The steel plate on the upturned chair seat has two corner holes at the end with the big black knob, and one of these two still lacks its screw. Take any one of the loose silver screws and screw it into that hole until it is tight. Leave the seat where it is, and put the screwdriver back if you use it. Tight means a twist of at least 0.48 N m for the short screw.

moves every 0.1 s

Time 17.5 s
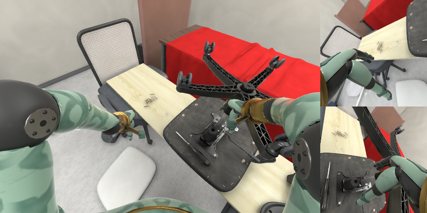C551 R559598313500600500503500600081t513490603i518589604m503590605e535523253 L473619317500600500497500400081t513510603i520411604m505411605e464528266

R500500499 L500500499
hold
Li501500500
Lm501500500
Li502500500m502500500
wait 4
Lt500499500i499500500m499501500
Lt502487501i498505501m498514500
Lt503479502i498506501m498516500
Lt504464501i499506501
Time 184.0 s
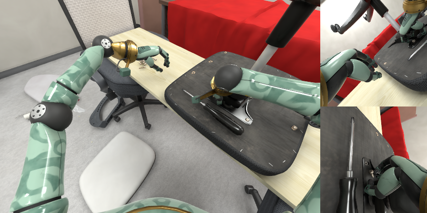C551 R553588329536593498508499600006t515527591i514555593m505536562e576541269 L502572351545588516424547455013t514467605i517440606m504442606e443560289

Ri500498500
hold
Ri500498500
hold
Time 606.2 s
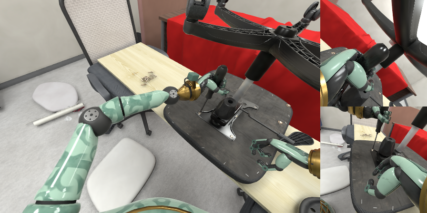C551 R570601281449586492485501599005t515527590i515552592m505536562e599595217 L558572330598500481481489402000t492473596i516474572m505472571e462566291

L498499513501458500500e537457480
L495501515501457501500
L495500512501461501500e543498482
L496500508500470501500e533514490
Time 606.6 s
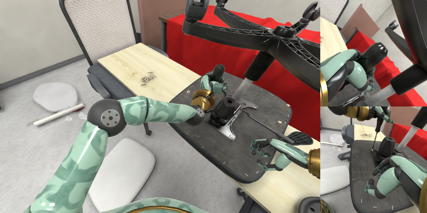C551 R570601281449586492485501599005t515527590i515552592m505536562e599595217 L556571339591499541541491409000t492473596i516474572m505472571e477554283

L497501504499480500500e522516494
L498501501499490500500e513511497
hold
hold
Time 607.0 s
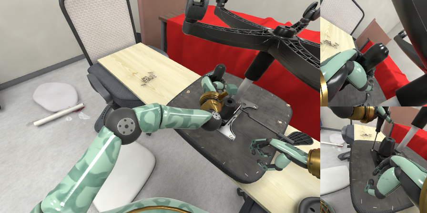C551 R570601281449586492485501599005t515527590i515552592m505536562e599595217 L555572340582500557557490419000t492473596i516474572m505472571e482558282

hold
hold
hold
L499500500
hold
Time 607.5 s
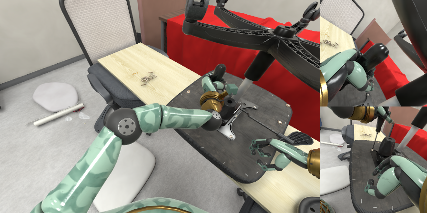C551 R570601281449586492485501599005t515527590i515552592m505536562e599595217 L555572341582500557557490418000t492473596i516474572m505472571e482558282

hold
hold
Li500499494m499501491
Lm499501490
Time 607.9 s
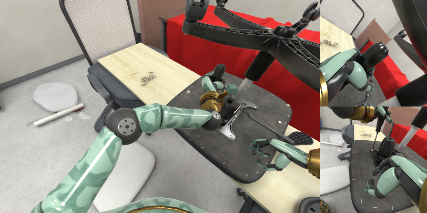C551 R570601281449586492485501599005t515527590i515552592m505536562e599595217 L555572341582500557557490418000t492473596i516474569m505473567e483558282

Li500499494m500500491
Li500499494m500500491
Li500498494m500500490
Li500498494m500500489
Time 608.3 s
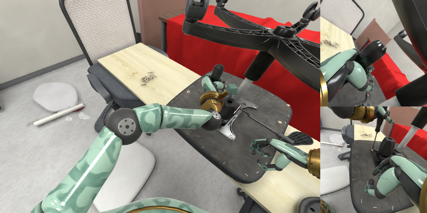C551 R570601281449586492485501599005t515527590i515552592m505536562e599595217 L555572341582500557557490419000t492473596i516472563m505474561e483558282

Li501498495
Li501498495m500498492
hold
hold
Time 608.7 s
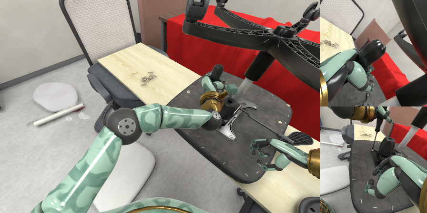C551 R570601281449586492485501599005t515527590i515552592m505536562e599595217 L555572341582500557557491418000t492473596i517472561m505474559e483558282

L500499497500507499500
L501500494500515499500
L501500492500523500500
L502501490500529500500
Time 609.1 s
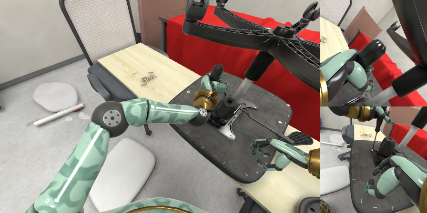C551 R570601281449586492485501599005t515527590i515552592m505536562e599595217 L556572338594500534534491406000t492473596i517472561m505474559e476557285

L501501488500532499500
L500501487499534499500
L499501488499534500500
L498501489500533500500
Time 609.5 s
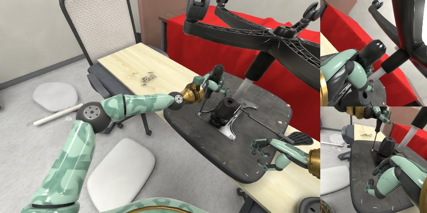C551 R570601281449586492485501599005t515527590i515552592m505536562e599595217 L558572332600500490490490401000t492473596i517472561m505474559e463563290

L495501490500532500500
L493501491500531500500
L493501492499526499500
L495501493499519499500
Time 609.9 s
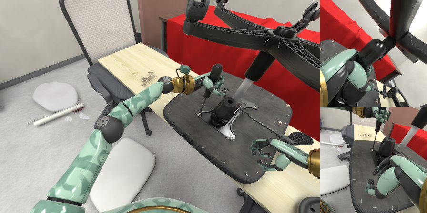C551 R570601281449586492485501599005t515527590i515552592m505536562e599595217 L555572327584501446446490417000t492473596i517472561m505474559e467577291

L497501494500510499500
hold
L498501498499501499500
hold
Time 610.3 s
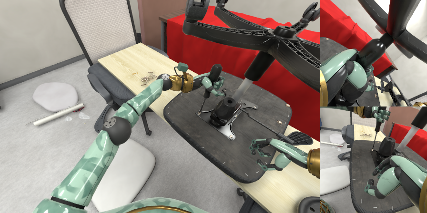C551 R570601281449586492485501599005t515527590i515552592m505536562e599595217 L554572326580501440441490420000t492473596i517472561m505474559e473576289

hold
Li500502505m500501506
Li500501506m500499510
Li500501506m500497513
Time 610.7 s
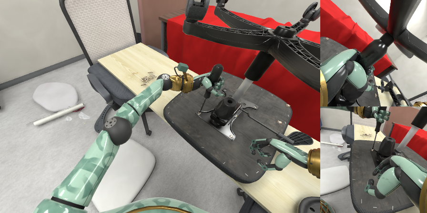C551 R570601281449586492485501599005t515527590i515552592m505536562e599595217 L554573326580501440441490420000t492473596i517473566m505474566e473576289

Li500500507m500495513
Li500501506m500501507
Li500501504m500504501
Li500501500m500505497
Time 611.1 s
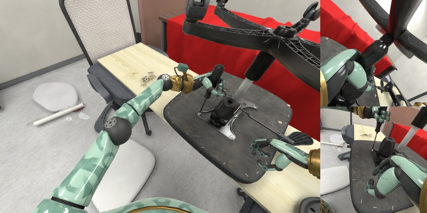C551 R570601281449586492485501599005t515527590i515552592m505536562e599595217 L554572326580500440441490420000t492473596i517474572m505475574e473577289

hold
Lm500501498
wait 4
L498499496
hold
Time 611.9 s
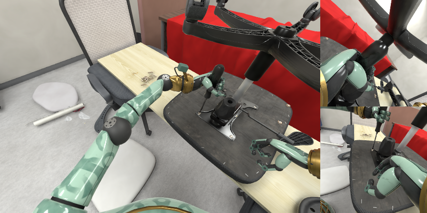C551 R570601281449586492485501599005t515527590i515552592m505536562e599595217 L554572326580500441441490420000t492473596i517475571m505476573e472577289

hold
L498500497
hold
hold
L500499500501491500500
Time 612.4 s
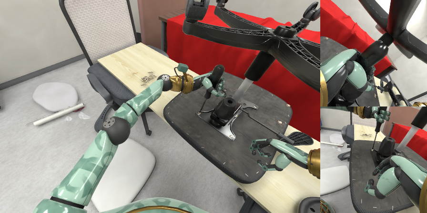C551 R570601281449586492485501599005t515527590i515552592m505536562e599595217 L555572326582500442442490419000t492473596i517475571m505476573e472577289

L502499503501481500500
L502498505500473500500
L504497506500467499500m500499499
L503498508500463498500m500498498e510445491
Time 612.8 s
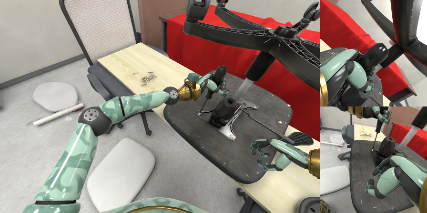C551 R570601281449586492485501599005t515527590i515552592m505536562e599595217 L558571330598500481482490402000t492473596i517475571m505475572e461569291

L500499512500460499500e530449482
L496500515500458501500m500498499e542466478
L495500514501458501500i500499500e546487478
L496500510501465501500e539506485
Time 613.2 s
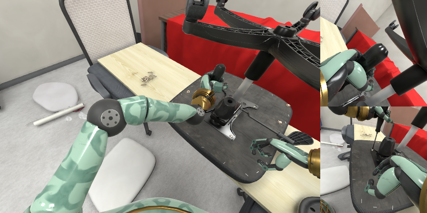C551 R570601281449586492485501599005t515527590i515552592m505536562e599595217 L556571339591500541541491409000t492473596i517474571m505473571e475553283

L497501505500474500500e528517492
L497501502499485500500e517515497
L497500500499494500500
L498500499
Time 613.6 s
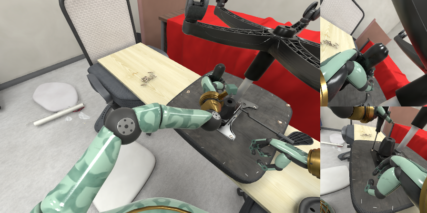C551 R570601281449586492485501599005t515527590i515552592m505536562e599595217 L554572340582500558557491419000t492473596i517474571m505473571e482558282

Li499500501m500499500
hold
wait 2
L499500500
hold
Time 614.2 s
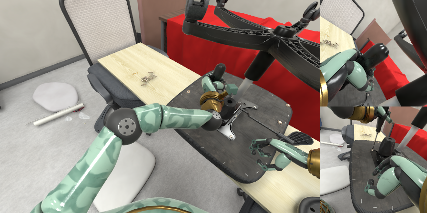C551 R570601281449586492485501599005t515527590i515552592m505536562e599595217 L555572341582500558557490419000t492473596i516474572m505472571e483558282

L499499499
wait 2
Li500499494m500500491
Lm500501490
Li500499494m500500491
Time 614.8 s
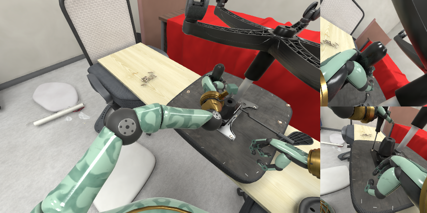C551 R570601281449586492485501599005t515527590i515552592m505536562e599595217 L555572341582500558557490419000t492473596i516473567m505472564e483558281

Li500498494m500499492
Li501498495m499498493
Li501498495m499498493
Li501498495m499498493
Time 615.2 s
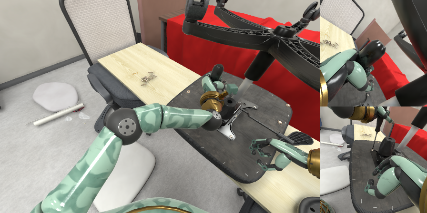C551 R570601281449586492485501599005t515527590i515552592m505536562e599595217 L555572341582500558557490419000t492473596i516472562m504472560e483558281

Li501498495
Li500498495
hold
hold
L500500497500507499500
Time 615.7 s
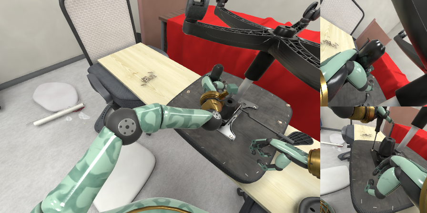C551 R570601281449586492485501599005t515527590i515552592m505536562e599595217 L555572341582500558557491419000t492473596i516471561m504472559e483558281

L501500495500515499500
L501501492500523500500
L502501490500530500500
L501501489500533499500
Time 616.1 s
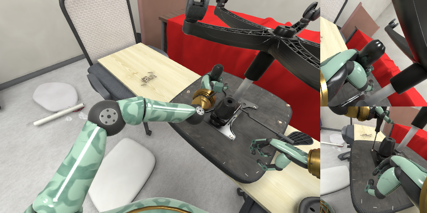C551 R570601281449586492485501599005t515527590i515552592m505536562e599595217 L557572337596500528528490404000t492473596i516471561m504472559e472556286

L500501488500533499500
L499501487500533500500
L498501488500533500500
L495501490500533500500
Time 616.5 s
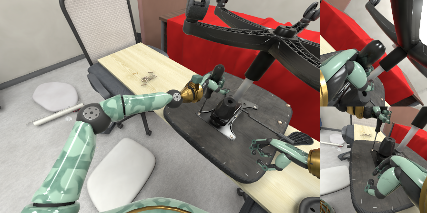C551 R570601281449586492485501599005t515527590i515552592m505536562e599595217 L558572330598501478478490403000t492473596i516471561m504472559e462568291

L493502492500531500500
L493502493499526499500
L495501493499519498500
L497502495500510498500
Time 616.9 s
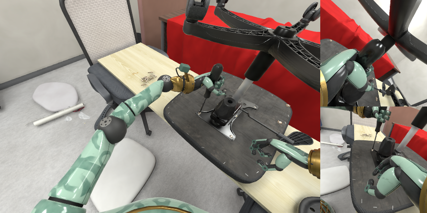C551 R570601281449586492485501599005t515527590i515552592m505536562e599595217 L555572327582501443443490418000t492473596i516471561m504472559e471577290

L498502497
hold
L498501499499500499500
hold
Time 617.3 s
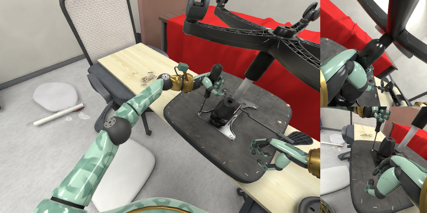C551 R570601281449586492485501599005t515527590i515552592m505536562e599595217 L554572326580501440441490420000t492473596i516471561m504472559e473576290

hold
Li500502505m500501507
Li500502506m500499510
Li500501506m500497512
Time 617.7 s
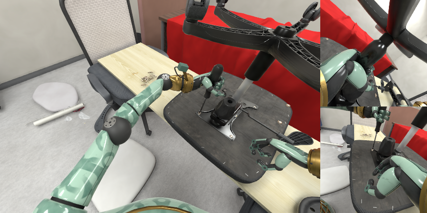C551 R570601281449586492485501599005t515527590i515552592m505536562e599595217 L554572326580501440441490420000t492473596i516473566m504473566e473576289

Li500500506m500497511
Li500501506m500502506
Li500501504m500503501
Lm500502497
